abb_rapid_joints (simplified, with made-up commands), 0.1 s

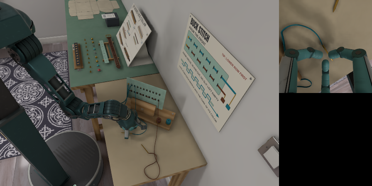R joints 79 24 103 31 -98 141, 218 -427 15, 0 0 -100, -88 47 0, 16, tips 0 -16 137, 14 8 136, -14 8 136. Torso joints 579. Base. Camera -194 -753 889, 56 37 -74, 59 -81 4
MoveAbsJ [79.3,24.1,102.9,30.7,-98.1,141.0], v10, fine, tool0;
g_MoveTo 16.1;
Set_thumb [0.0,-16.1,136.6];
Set_index [14.3,8.2,136.4];
Set_middle [-14.4,8.3,136.1];
Set_torso [578.9];
Set_base [0.0,0.0,0.0];

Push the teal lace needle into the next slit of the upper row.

MoveAbsJ [79.4,23.4,101.3,30.7,-96.1,139.6], v80, fine, tool0;
g_MoveTo 16.3;
Set_thumb [0.0,-16.0,136.6];
Set_index [14.1,8.7,135.8];
Set_middle [-13.8,8.3,136.5];
Set_base [0.1,0.0,0.0];
